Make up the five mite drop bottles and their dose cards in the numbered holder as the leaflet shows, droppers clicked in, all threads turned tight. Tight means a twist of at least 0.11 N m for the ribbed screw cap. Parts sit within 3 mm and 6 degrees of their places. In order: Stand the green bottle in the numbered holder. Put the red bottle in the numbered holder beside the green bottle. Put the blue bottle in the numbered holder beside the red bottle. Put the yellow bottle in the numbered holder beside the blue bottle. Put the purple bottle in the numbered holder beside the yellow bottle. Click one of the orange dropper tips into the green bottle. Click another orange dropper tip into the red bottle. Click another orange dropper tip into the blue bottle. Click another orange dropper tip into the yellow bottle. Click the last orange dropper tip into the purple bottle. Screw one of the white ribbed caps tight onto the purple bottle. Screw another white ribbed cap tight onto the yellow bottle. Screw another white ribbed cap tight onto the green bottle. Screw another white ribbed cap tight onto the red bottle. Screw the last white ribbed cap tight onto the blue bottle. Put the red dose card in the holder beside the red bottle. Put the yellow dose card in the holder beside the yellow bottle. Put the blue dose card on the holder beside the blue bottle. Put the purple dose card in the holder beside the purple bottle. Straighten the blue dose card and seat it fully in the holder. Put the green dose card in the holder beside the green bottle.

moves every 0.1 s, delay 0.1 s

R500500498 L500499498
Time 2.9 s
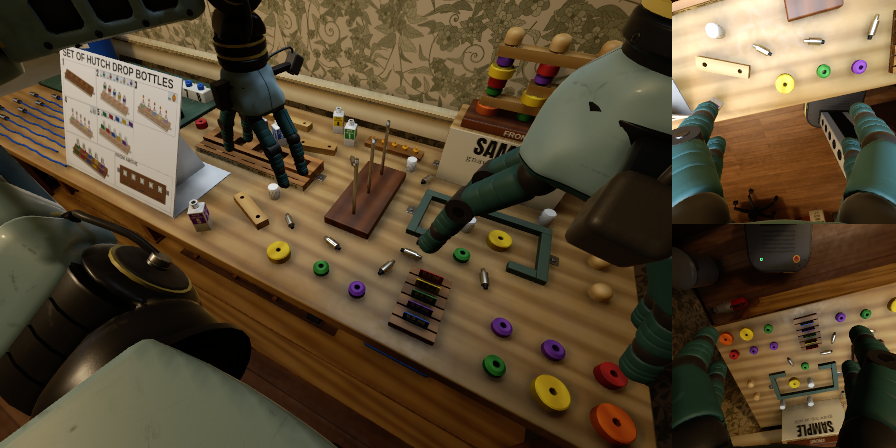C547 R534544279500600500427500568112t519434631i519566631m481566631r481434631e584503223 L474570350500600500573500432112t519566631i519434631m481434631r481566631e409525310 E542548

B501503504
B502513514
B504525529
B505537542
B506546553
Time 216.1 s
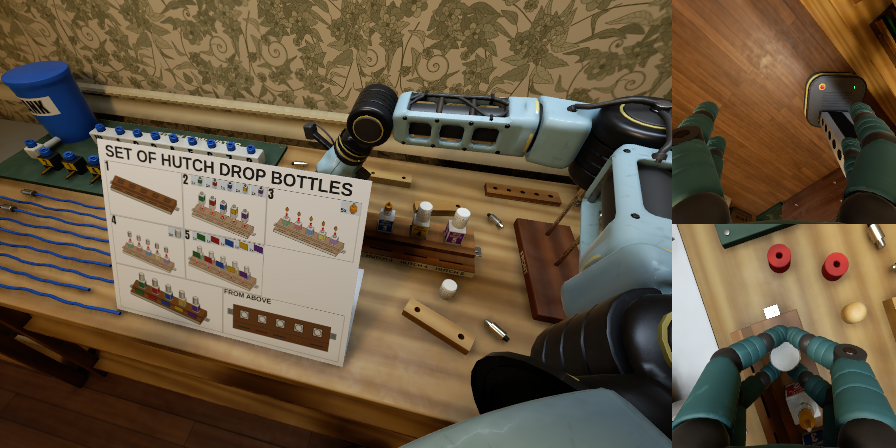C547 R495606369466590528563500577000t520497629i519507630m481509631r481491631e584549324 L379570241500600500587500550112t519566631i519434631m481434631r481566631e396527167 E470548

R497498500502539502500
R497498501502539502500
R498498502502533502500
R498497503503522502500
hold
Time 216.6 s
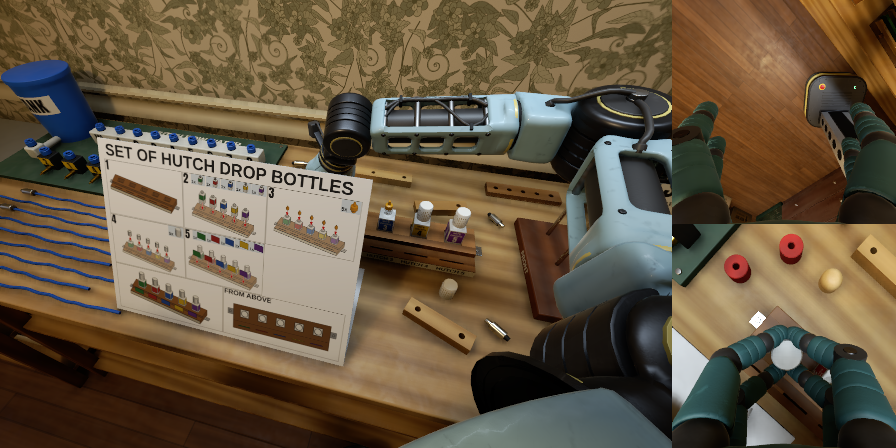C547 R495606368482590539591500542000t520497629i519509630m481509631r481495629e578548327 L379570241500600500587500550112t519566631i519434631m481434631r481566631e397527168 E470548

hold
hold
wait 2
Rt499506497i500489495m500488495r500509496
R499495505t500499500i500499500m500499500r500499500
Rt500498500i500502500m500502500r500498500
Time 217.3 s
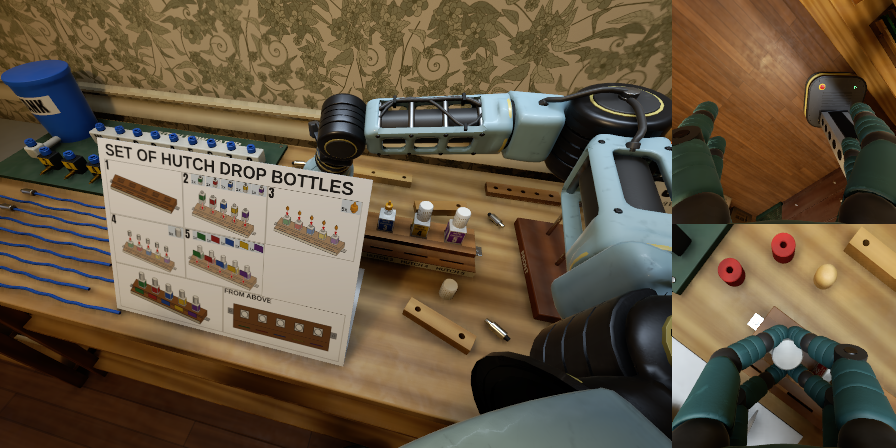C547 R495606368483590540592500540000t521496630i519510631m481509631r481496629e578548327 L379570241500600500587500550112t519566631i519434631m481434631r481566631e397527168 E470548

Rt500497500i500503499m500505500r500495500
Rt499489500i500508499m500511500r500487502
Rt498487500i500509499r500483503
Rt497488500i500508499m500506500r500481503
Rt498495501i500501500r500493502
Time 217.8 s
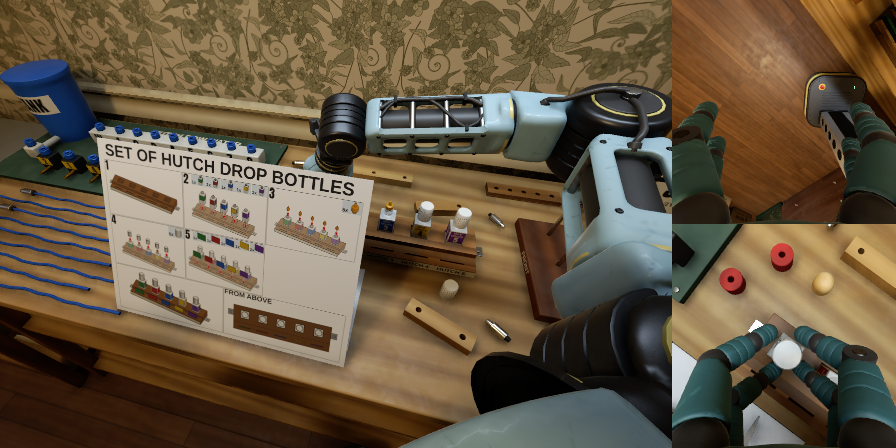C547 R494605369482589543592500538021t520483630i519520631m481519631r481484630e578548327 L379570241500600500587500550112t519566631i519434631m481434631r481566631e397527167 E470548

Rt499500501i500498500r500499501
Rt500502500
R502500499m500499500
hold
hold
R502500500
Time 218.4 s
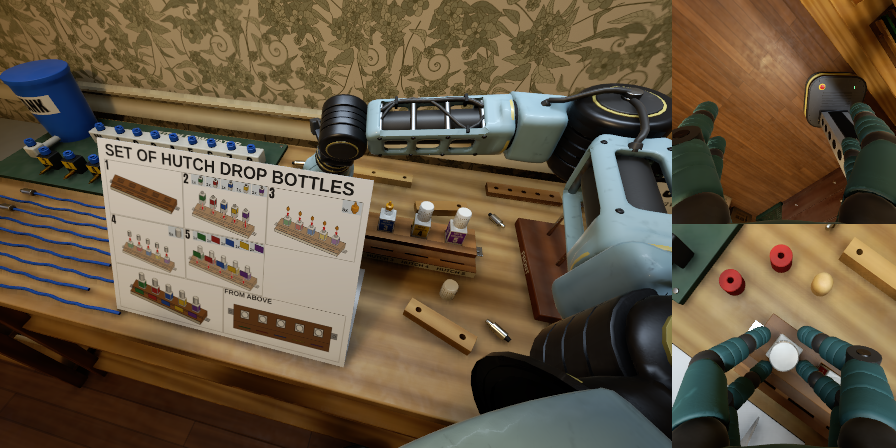C547 R495605369482588543593500538022t519481631i519519631m481519631r481481631e579548326 L379570241500600500587500550112t519566631i519434631m481434631r481566631e397527167 E470548

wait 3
R501499499
R501493499
R501482499
R508467498499499500500
R522453494497496499500e519487489
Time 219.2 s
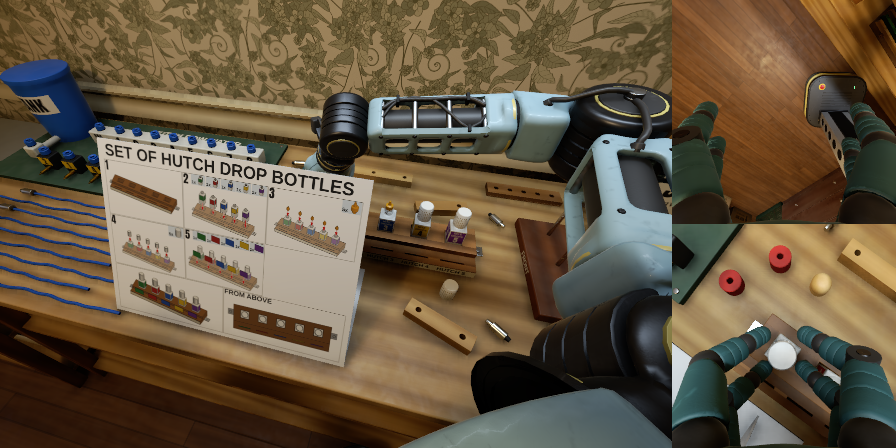C547 R495602369482588543593500538022t519481631i519519631m481519631r481481631e579547326 L379570241500600500587500550112t519566631i519434631m481434631r481566631e397527167 E470548

R541448490495493498500t500499500i500501500m500501500r500499500
R562451485494491497500
R577459481493490496500
R585467479493489496500
R589474478493490496500
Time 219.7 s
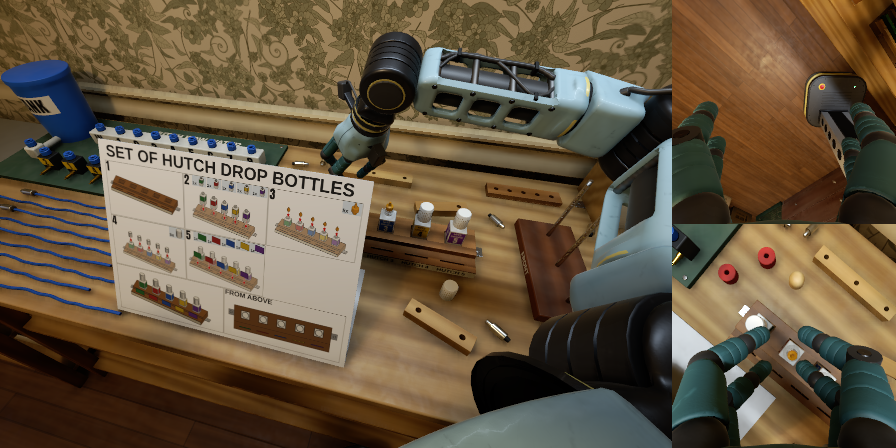C547 R514585364481591536589500547024t519480631i519520631m481520631r481480631e597547314 L379570240500600500587500550112t519566631i519434631m481434631r481566631e397527167 E470548

R590479477493490496500
R592483476493491495500
R592486476494491495500e531527447
R593489476494491495500e523529451
R593491476494491495500e518527453
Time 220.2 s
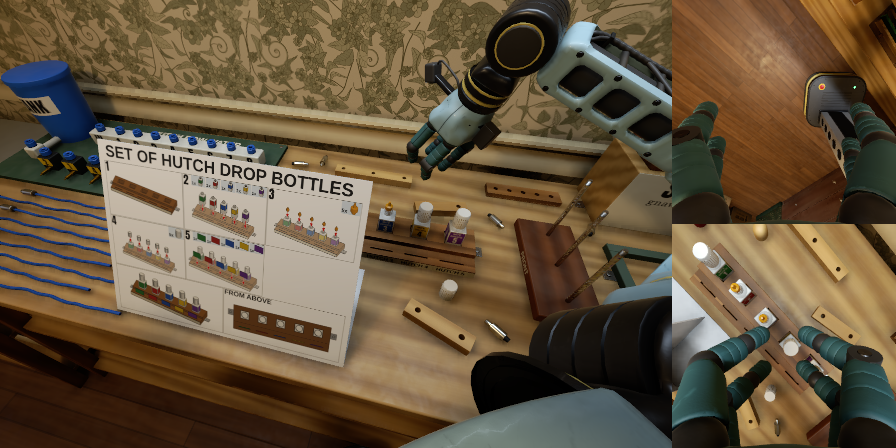C547 R549577356481594527582500558024t519480631i519520631m481520631r481480631e612557292 L379570241500600500587500550112t519566631i519434631m481434631r481566631e397527167 E470548

R593494476494491495500e515518453
R593498476494491495500e514504450
R593500475494491495500e512490449
R594501475494491494500e510478449
R594502475495491494500e507467450 Le501498500
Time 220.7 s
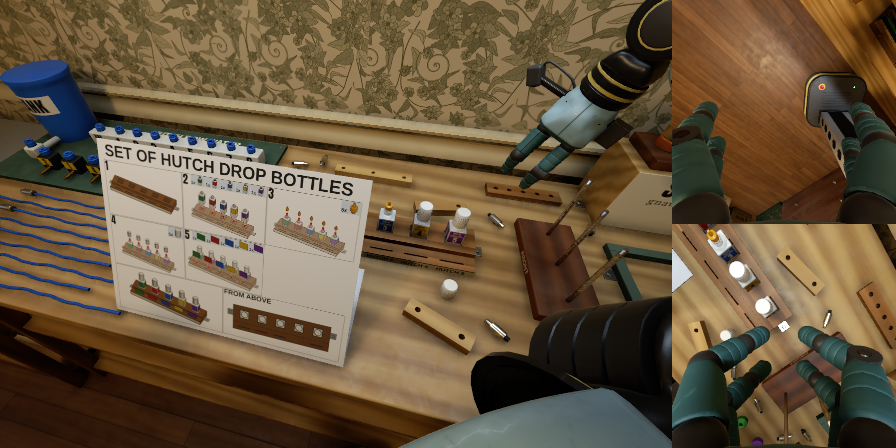C547 R584576347483597518574501567024t519480631i519520631m481520631r481480631e617559273 L379570241500600500587500550112t519566631i519434631m481434631r481566631e397527167 E470548

R594505475495491494500e503460455
R594507476496492494500e499461463 Le501500500
R593510476496492493500e498471474
R592515477496492493500
R591520477496491493500
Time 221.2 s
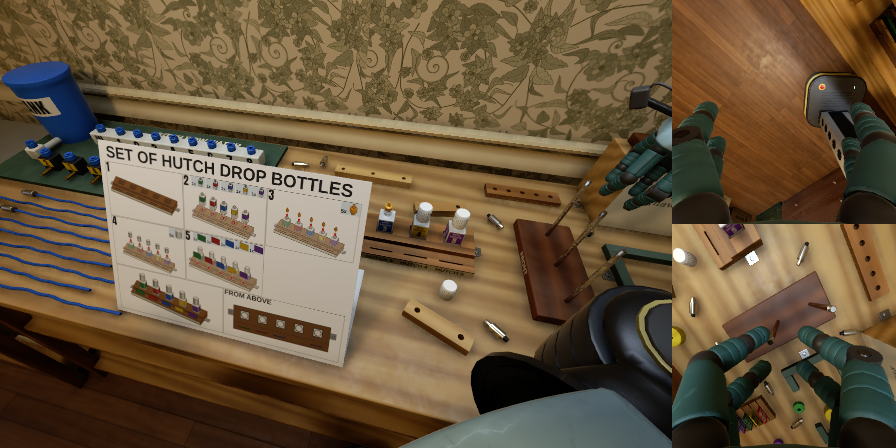C547 R620579338487599510566501575024t519480631i519520631m481520631r481480631e618548260 L379570241500600500587500550112t519566631i519434631m481434631r481566631e397526168 E470548

R589528477496491493500
R587535477496491493500
R581545478496491492500
R573555480496491492500
R560564483497491492500
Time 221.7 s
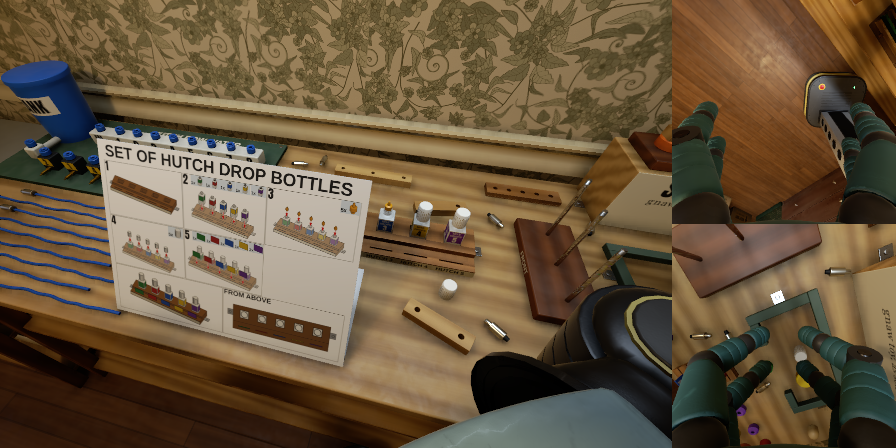C547 R653591329493600504556501583024t519480631i519520631m481520631r481480631e618548263 L379570241500600500587500550112t519566631i519434631m481434631r481566631e397526167 E470548

R544569488497492493500
R528559491498494494500
R515538495
hold
hold
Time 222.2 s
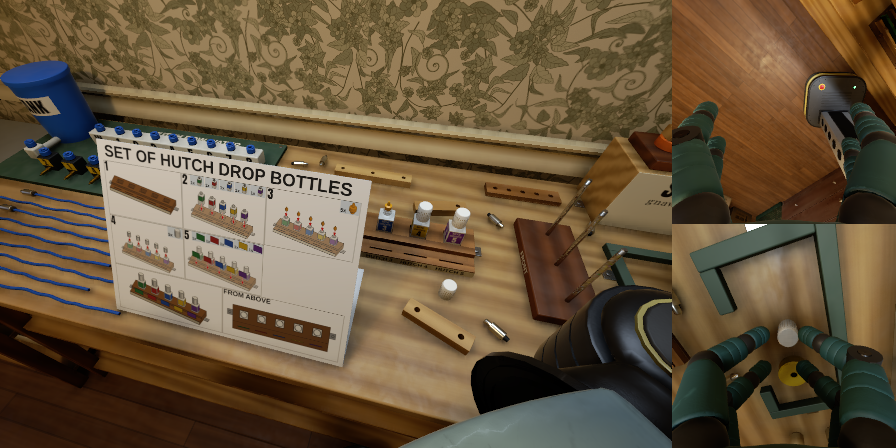C547 R667613325499600500549500587024t519480631i519520631m481520631r481480631e618553267 L379570241500600500587500550112t519566631i519434631m481434631r481566631e396526167 E470548

hold
hold
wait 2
R499500500
R498500500
hold
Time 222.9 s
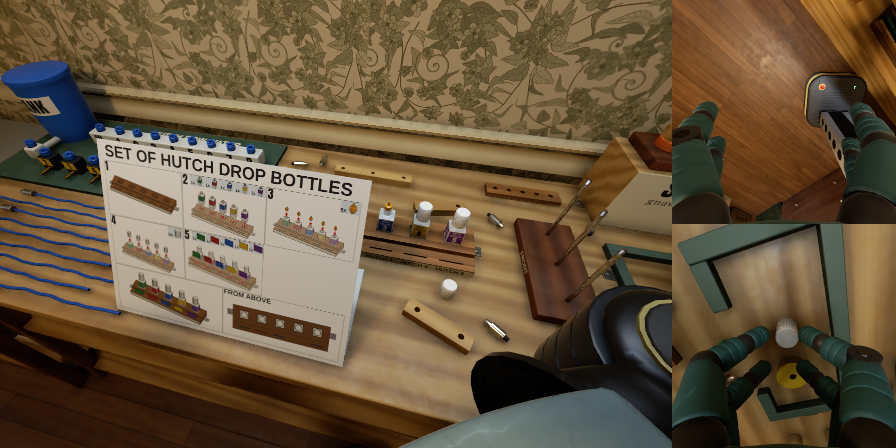C547 R667614325500600500549500587024t519480631i519520631m481520631r481480631e618553267 L379570241500600500587500550112t519566631i519434631m481434631r481566631e397526167 E470548

hold
hold
R499504501500499500500
R499508502
R499515503
R500519502
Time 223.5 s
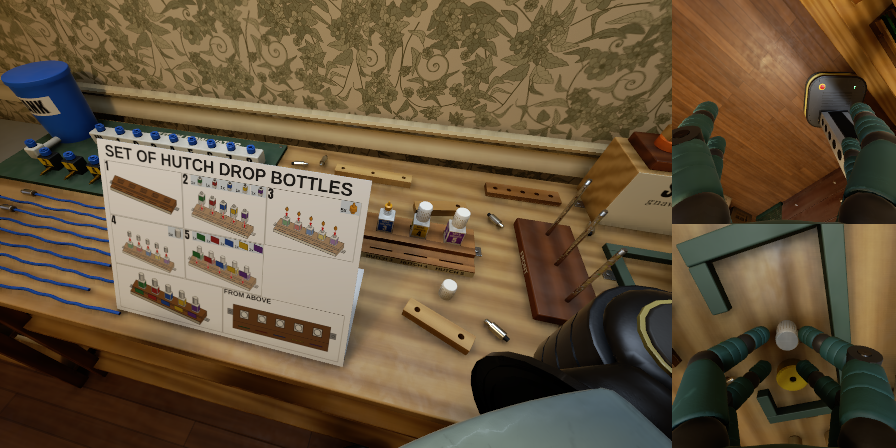C547 R667616326500600500548500588024t519480631i519520631m481520631r481480631e618554268 L379570241500600500587500550112t519566631i519434631m481434631r481566631e397526167 E470548

R500519500
R500516499t500505500i500495500m500494500r500506500
R500510499
R499506499i500495500m500494500r500506500
Rt500505500i500495500m500494500r500506500
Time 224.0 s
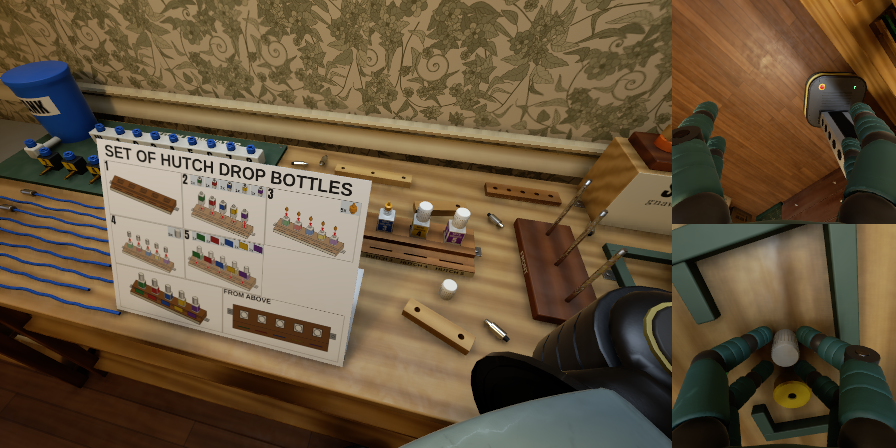C547 R667622326500600500548500588016t519484631i519517631m481515631r481484631e618556268 L379570241500600500587500550112t519566631i519434631m481434631r481566631e397526167 E470548

Ri500495500m500494500r500506500
Rt500505500i500495500m500494500r500506500
R500499500t500505500i500495500m500494500r500506500
Rt500505500i500495500m500494500r500506500
Rt500505500i500495500
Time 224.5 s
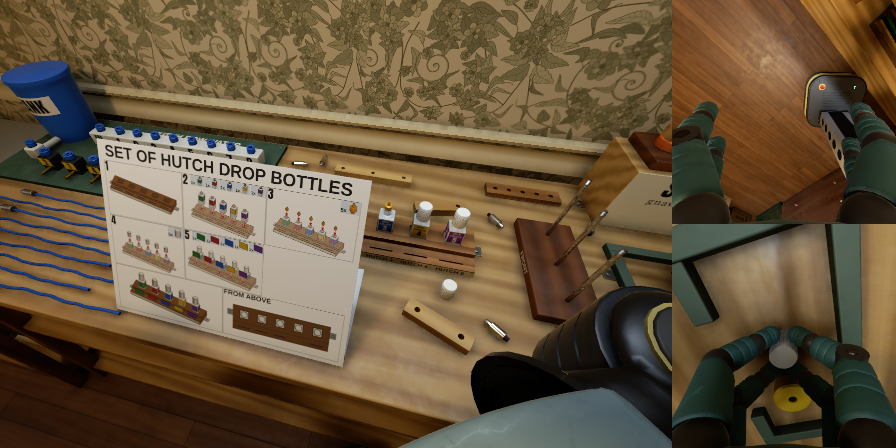C547 R667623326500600500548500588003t519491631i519510631m481507632r481492632e618556268 L379570241500600500587500550112t519566631i519434631m481434631r481566631e397526167 E470548

R499496500500499500500t500504500i500495500
R498480502500493500500t500502499i500495498m500494497r500507497
R494461506500486500500t500504498i500492496m500490495r500510495
R485444517500474500500t500506497i500490495m500489494r500512494
R474435530500463500500i500491496m500490495r500511495
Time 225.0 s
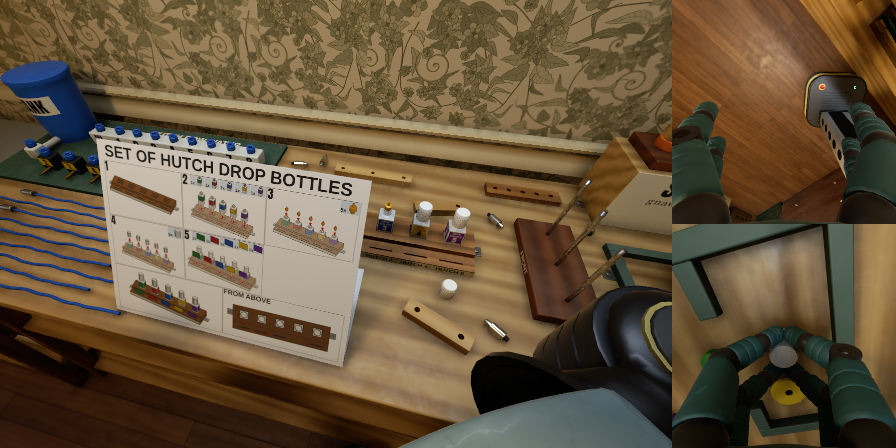C547 R666616327500600500541500591000t519494631i519507631m481506632r481494632e618553268 L379570241500600500587500550112t519566631i519434631m481434631r481566631e396526167 E470548

R462437543499455500500
R453444552499450500500
R444454557499448500500
R438463559500447501500
R432470558500447501500
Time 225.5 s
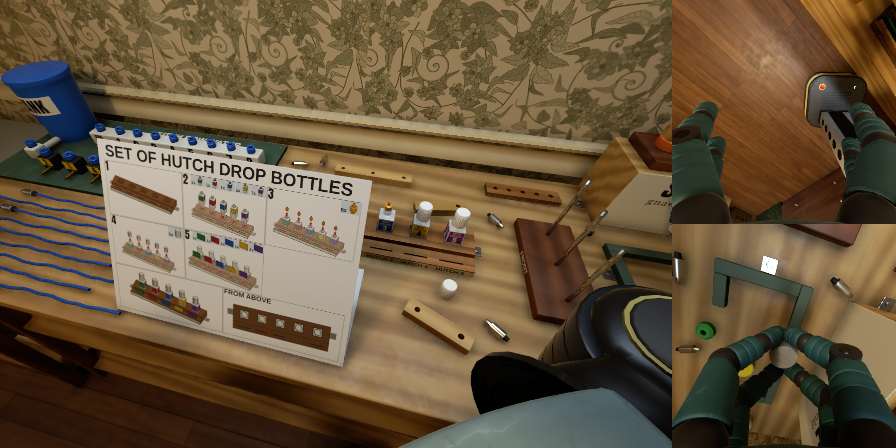C547 R651594345500600500481500598000t519494631i519506631m481506632r481494632e616548279 L379570241500600500587500550112t519566631i519434631m481434631r481566631e397526167 E470548

R428475556500446501500
R424480552500445500500
R421484549500445500500
R417488544500445500500
R415491539500444501500
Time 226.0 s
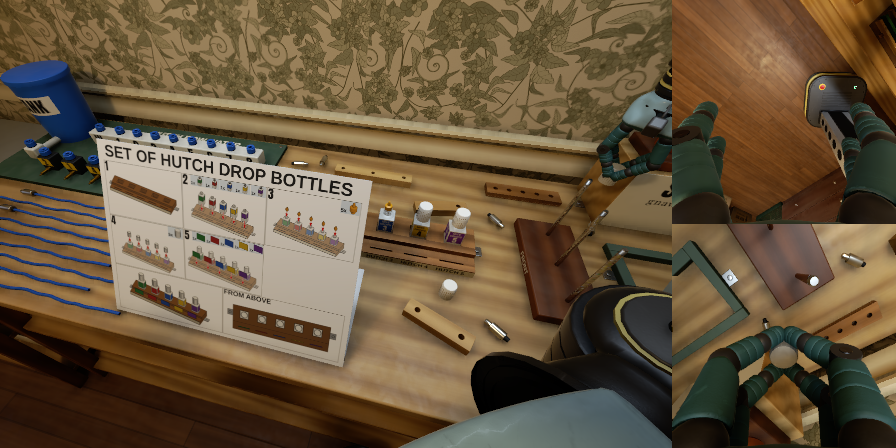C547 R623585366501600499421501561000t519494631i519506631m481506632r481494632e611549295 L379570241500600500587500550112t519566631i519434631m481434631r481566631e397526167 E470548

R412494532500444501500
R410496526500444501500
R408498519500444501500
R407500513500444501500
R407502506500444501500
